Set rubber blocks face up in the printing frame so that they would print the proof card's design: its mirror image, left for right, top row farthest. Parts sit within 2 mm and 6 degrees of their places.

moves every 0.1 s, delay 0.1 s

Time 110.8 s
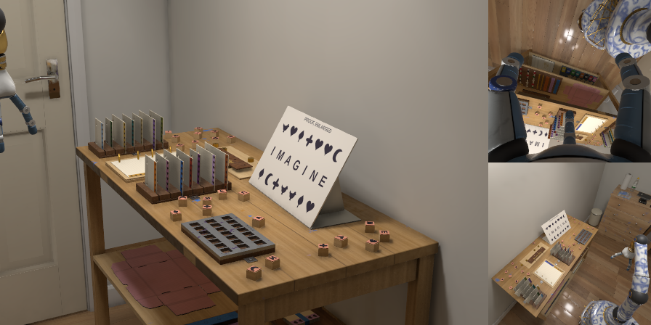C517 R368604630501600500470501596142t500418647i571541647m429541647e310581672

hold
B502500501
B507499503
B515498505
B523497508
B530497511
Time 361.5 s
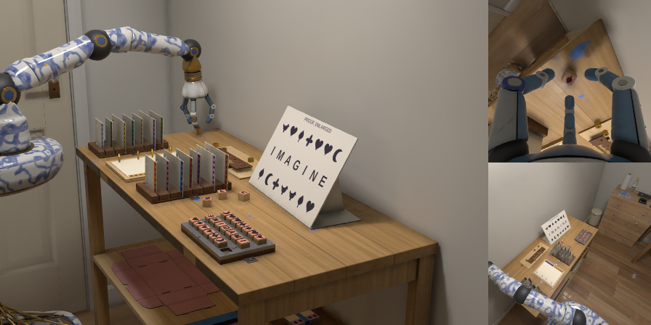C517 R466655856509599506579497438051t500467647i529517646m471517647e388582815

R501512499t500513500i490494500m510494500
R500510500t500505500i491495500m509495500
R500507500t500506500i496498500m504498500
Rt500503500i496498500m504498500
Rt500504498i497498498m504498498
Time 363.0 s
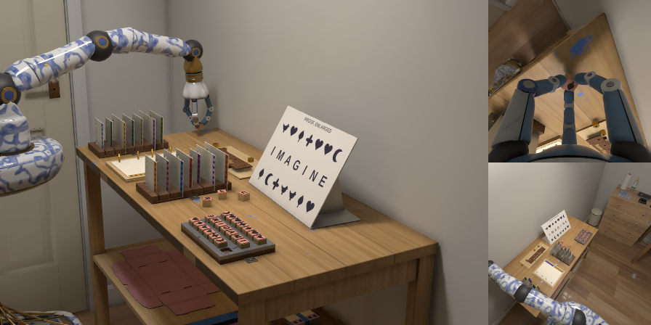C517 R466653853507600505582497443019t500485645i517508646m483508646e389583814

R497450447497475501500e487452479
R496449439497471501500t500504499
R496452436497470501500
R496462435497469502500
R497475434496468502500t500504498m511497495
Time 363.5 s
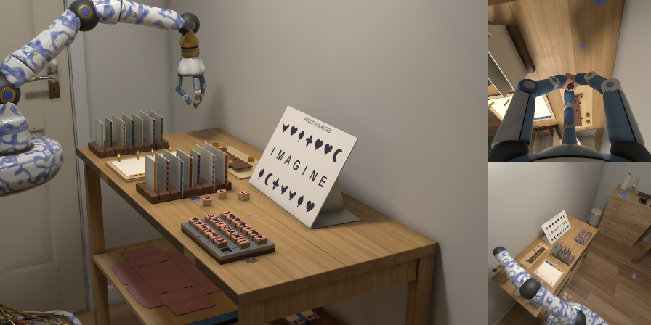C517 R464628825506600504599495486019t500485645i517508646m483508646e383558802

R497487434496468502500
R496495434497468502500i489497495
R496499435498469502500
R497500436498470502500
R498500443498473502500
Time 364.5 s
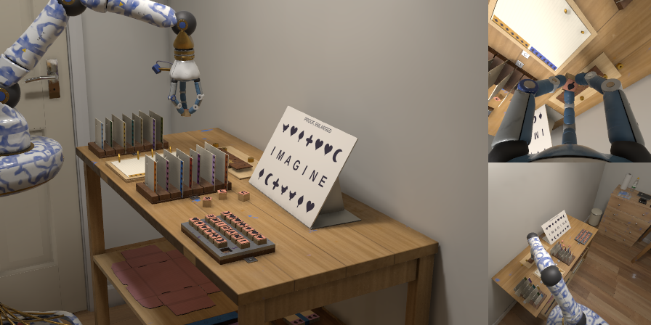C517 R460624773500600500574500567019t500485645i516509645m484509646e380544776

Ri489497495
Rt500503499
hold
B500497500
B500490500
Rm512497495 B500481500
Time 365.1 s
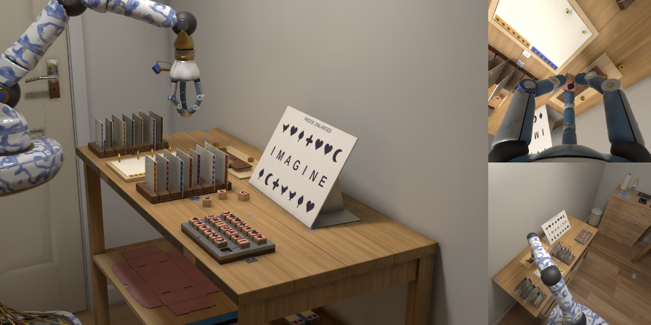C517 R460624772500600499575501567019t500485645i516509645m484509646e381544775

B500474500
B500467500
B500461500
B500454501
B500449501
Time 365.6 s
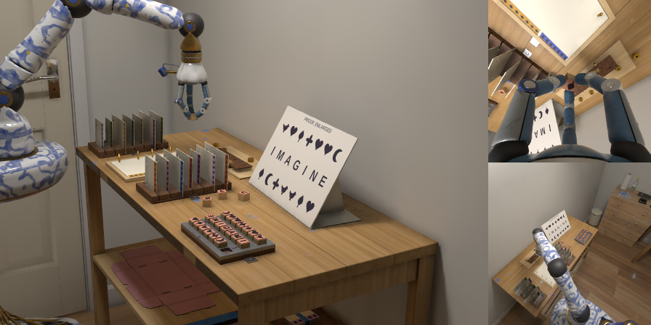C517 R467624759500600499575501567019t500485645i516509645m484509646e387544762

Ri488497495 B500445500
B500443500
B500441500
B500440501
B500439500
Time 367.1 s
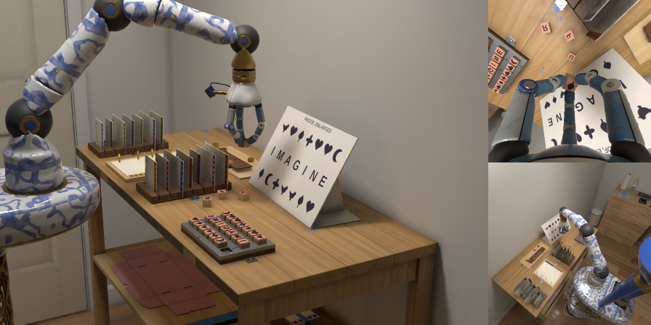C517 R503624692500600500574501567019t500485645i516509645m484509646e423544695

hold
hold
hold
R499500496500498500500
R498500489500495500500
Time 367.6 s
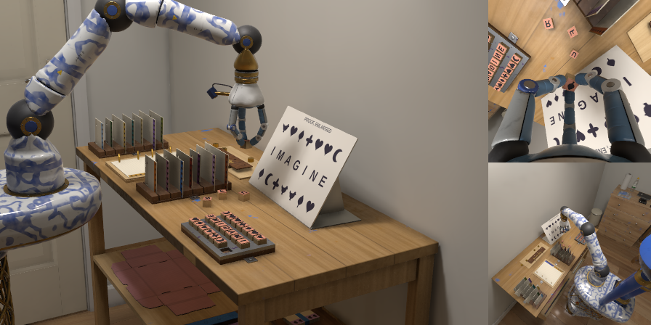C517 R504624690500600499574501567019t500485645i516509645m484509646e424544693

R497499473500489501500
R495499456500482502500
R493500443501476502500
R492500436501473502500
R492500433501471502500
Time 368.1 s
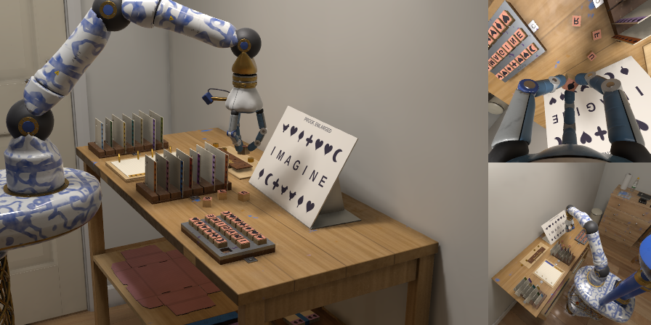C517 R501624673498600500556501583019t500485645i516509645m484509646e424542685

R492500432500471502500
R492502432501471502500
R491505432501471502500
R491516432501471502500
R492528433501471502500
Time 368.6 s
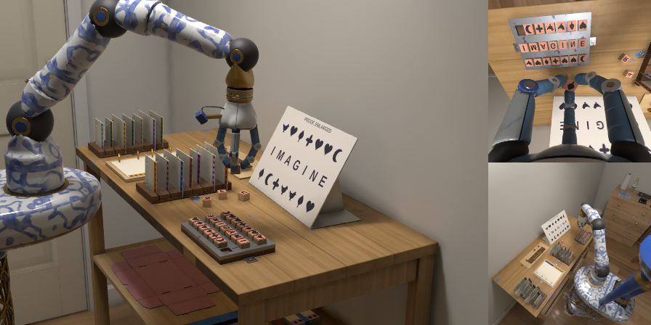C517 R496625638495600500507501600019t500485645i516509645m484509646e425545668

R493538436501472502500
R493544442501475501500
R495544457501481501500
R497538473500488500500
R499525488t500501499
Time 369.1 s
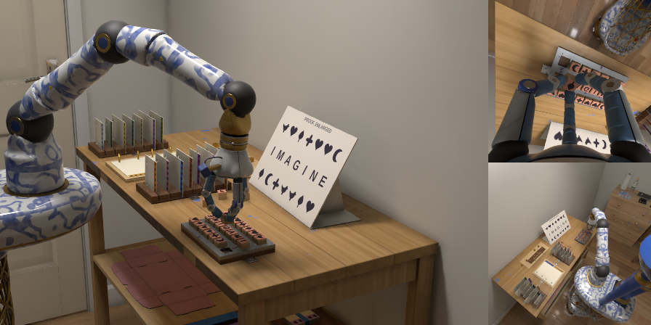C517 R491644607491600500462497593019t500485645i516509645m484509646e431557650

R499513497499498500500
R500505500
hold
hold
hold
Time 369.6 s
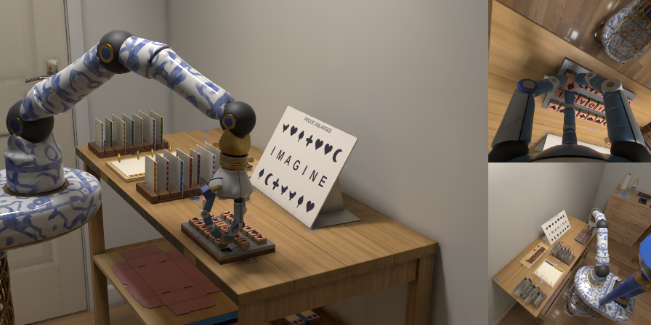C517 R491651604491600499457498590019t500484645i516509645m484509646e433561647

R500501500502501501500
R501503500506501503500
R501504500507501504500
R500505501
R500506501t500501500m513498495
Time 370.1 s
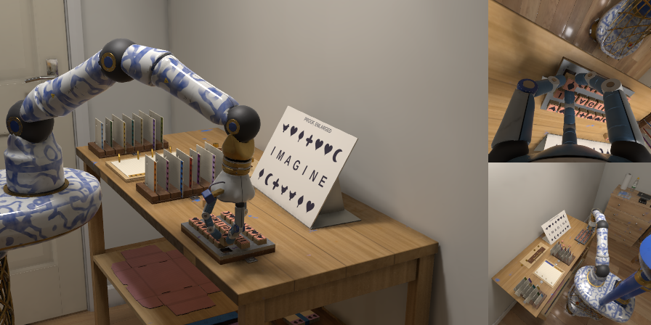C517 R491652604488599505459490591019t500484645i516509645m484509646e434565645

R500506500
R500506500
R500505500
R500505500
R500505500
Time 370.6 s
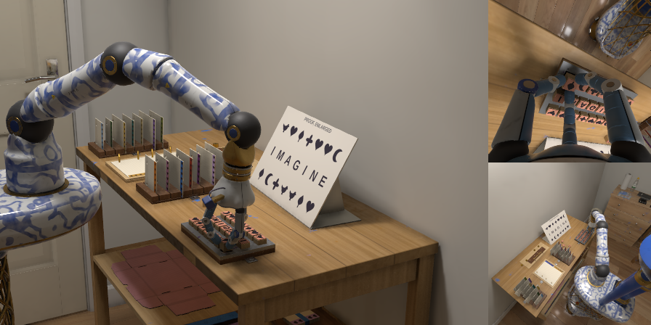C517 R491655604487599506459490591019t500484645i516509645m484509646e435567644

hold
R500502501i488499495m512498495
hold
R500500500m513498494
hold
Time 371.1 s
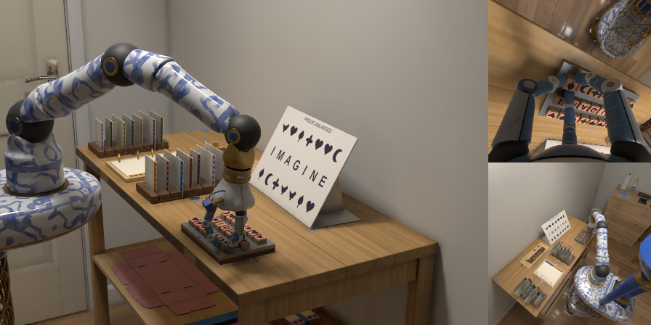C517 R491657604488599506459490591019t500484645i517509645m484509646e435567644

Rt500497499i502501499m498501499
hold
Rt500497499i502502499m497501499
Rt500495500i503502500m497502500
Rt500494501i503503501m498502501
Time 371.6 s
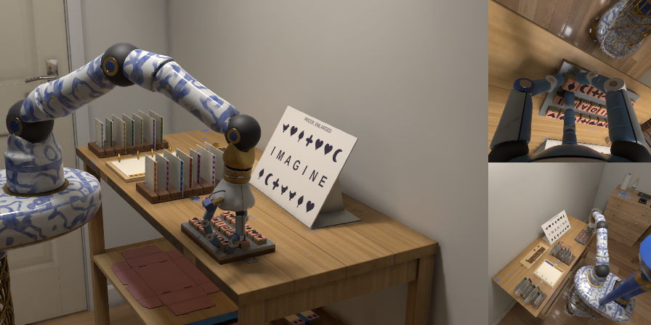C517 R491657604488599506459490591025t500481644i519510645m481510645e435567644

Rt500494501i502501501m499501501
Rt500497501m501500501
Rm501499501
Rm502498500
Rm500499500
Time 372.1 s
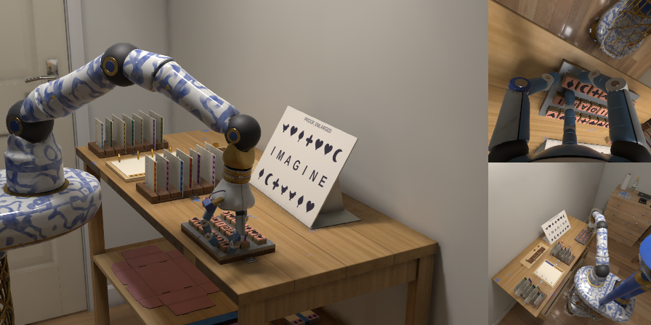C517 R491656604488599506459490591031t500475646i521512646m481511646e435567644

Rm499500500
Rt500499501i500500501
Rm499501501
hold
R500498500t500496500i504503500m492505501
R500491500t500491500i509506500m486508500
R498483499500500499500t500491500i509506500m484509500
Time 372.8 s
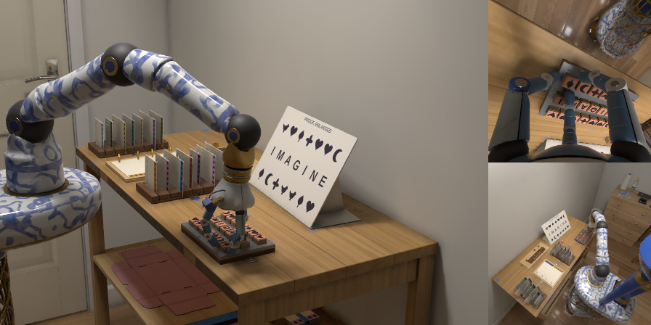C517 R491656604487599506459490591037t500472646i523513646m479513646e435567644

R494475497500500498500m489506500
R488469494499500497500m497501500
R481461490498500495500t500499500m502499500e478467508
R476456488497500494500
R476455488497500494500
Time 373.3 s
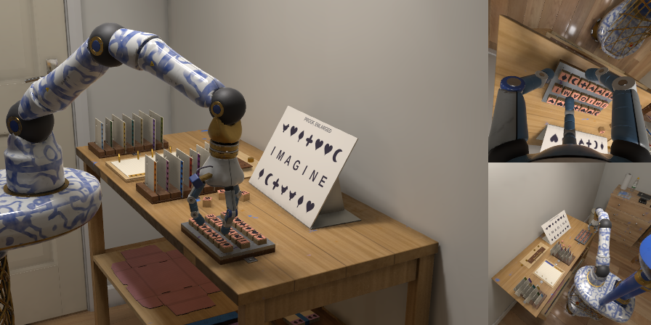C517 R485640601494600503458494591057t500464647i531518647m467519647e428556646

R480462490498500495500
R487475493
R493487497500500499500
R498495499
hold
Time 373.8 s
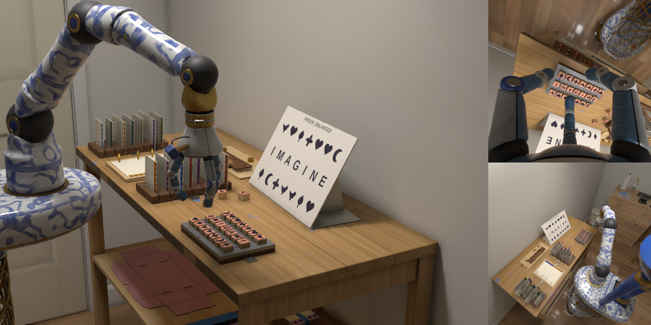C517 R478626597500600500458500591056t500464647i531518647m469518647e417545649

hold
hold
hold
hold
hold
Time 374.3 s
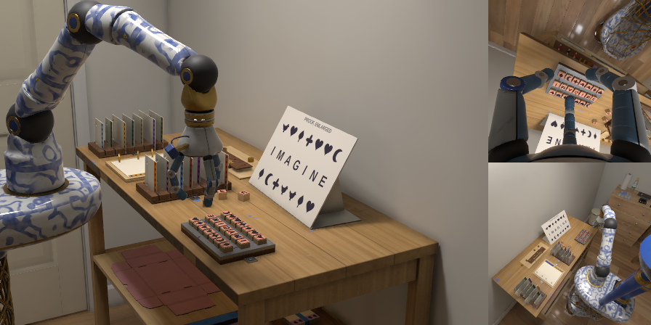C517 R478626597500600501458500591056t500464647i531518647m469518647e417545649

hold
hold
hold
hold
hold
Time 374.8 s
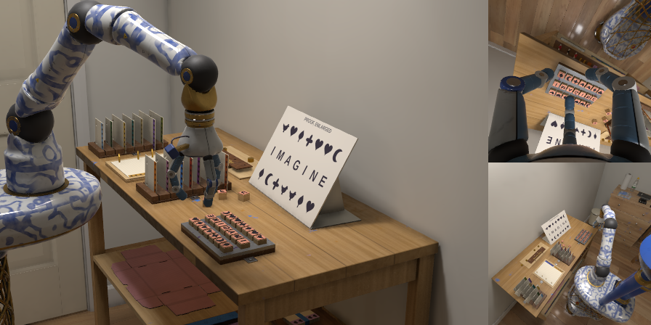C517 R478626597500600501458500591056t500464647i531518647m469518647e417545649

done
